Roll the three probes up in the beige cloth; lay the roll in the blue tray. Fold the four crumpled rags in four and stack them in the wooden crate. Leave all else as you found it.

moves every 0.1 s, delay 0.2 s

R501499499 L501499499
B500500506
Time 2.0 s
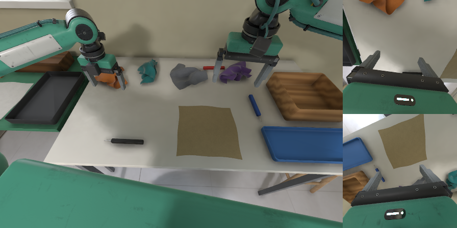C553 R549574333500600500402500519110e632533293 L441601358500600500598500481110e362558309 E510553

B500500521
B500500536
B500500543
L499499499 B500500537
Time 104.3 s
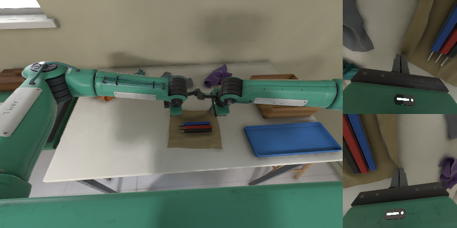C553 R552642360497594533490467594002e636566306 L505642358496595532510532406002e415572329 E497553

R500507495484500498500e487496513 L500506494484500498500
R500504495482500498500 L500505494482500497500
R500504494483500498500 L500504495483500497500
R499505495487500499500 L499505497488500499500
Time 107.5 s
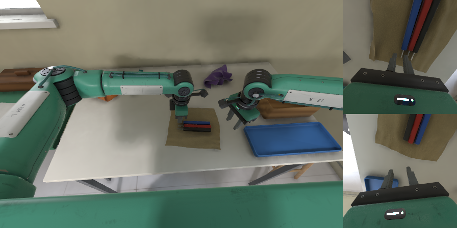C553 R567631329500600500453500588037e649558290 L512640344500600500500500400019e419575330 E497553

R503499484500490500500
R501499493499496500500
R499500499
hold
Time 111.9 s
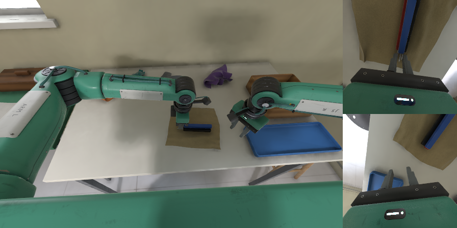C553 R568631324500600501440500580035e651558285 L512638335500600500496500400015e419574330 E497553

R497499496500492500500 L490487491500486500504
R497499497500492500500 L490493491500482500500
R497499497500492500500 L490497490500481500500
R497499497500492500500 L489498489500481500500
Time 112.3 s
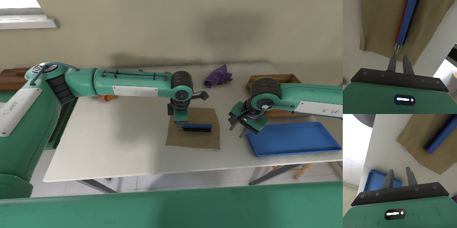C553 R568631323500600500431500572034e651559286 L508633332500600500517500401019e415572329 E497553

R497499497500492500497 L489498489500482500500
R496499496500492500500 L489498489500482500500
R495500496500492500500 L490499489500482500504
R493501495500491500500 L489498489500481500500e490500497
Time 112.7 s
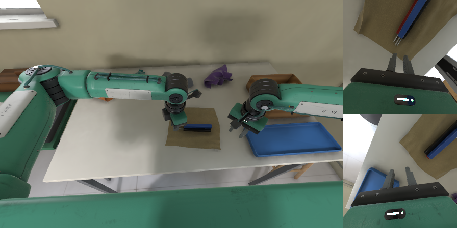C553 R567631321500600500423500563031e651559286 L504632328500600500543500410019e411573328 E497553

R491503494500490500500 L489498489500481500504
R490504494500490500500 L489498489500482500500
R490504494500490500500 L490499489500482500500
R490504493500490500500e493498511 L491499490500482500500
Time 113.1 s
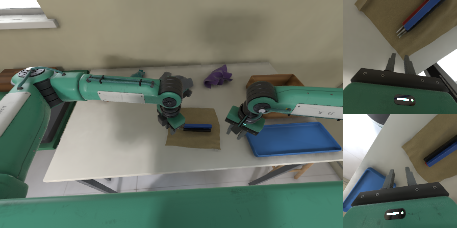C553 R563632320500600500414500552031e649559289 L500632324500600500565500424025e407574327 E497553

R489504493500491500500e493500511 L492500490500482500500
R489504494500491500500e493502511 L495502491500483499500
R489504493500490500500e492503511 L498504492500484499503
R490504493500490500500e493502510 L501505493500484500500
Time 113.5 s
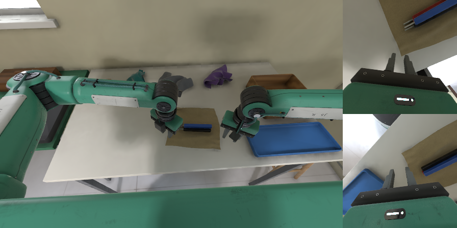C553 R559634317500600500409500541031e647559293 L497632320500600500581500442025e404576325 E497553

R490504493500490500500 L502506493500484500504
R489504493501490500500 L503507493500485500500
R489504494501490500500 L503506494500485500500
R489504494500491500500 L503506494500484500500
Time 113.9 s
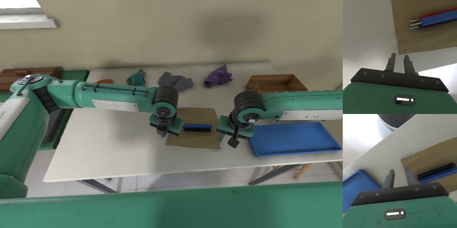C553 R555637315500600501403500525031e644561298 L498636317500600500593500465029e405579325 E497553

R489504494500491500500 L502506494500484500500
R489504493500490500500 L502507494500485500500
R490504493500491500500 L502506495500486500500
R494502495500494500500 L501503496500491500500
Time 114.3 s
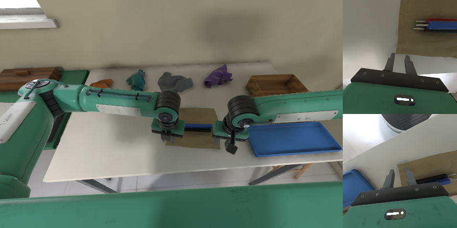C553 R550639312500600500401500511031e640562302 L500639315500600500599500487029e407583324 E497553

hold
R499499499
L500500499
hold
